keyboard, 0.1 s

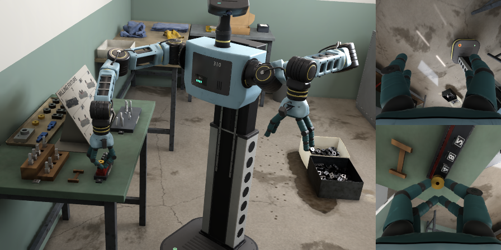R -280 796 1357, -1 100 0, 92 0 39, 19, tips 18 -19 130, 19 17 130, -19 6 127, -19 -6 127. L 344 549 1147, 0 100 0, -77 0 64, 112, tips 19 66 131, 19 -66 131, -19 -66 131, -19 66 131. Base. Camera 867, 2 41 91, 100 -5 0

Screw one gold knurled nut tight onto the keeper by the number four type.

R> a4 w1 e13 x16 thumb 0 -2 1 index 0 1 2 middle 0 3 3 ring 0 -3 3
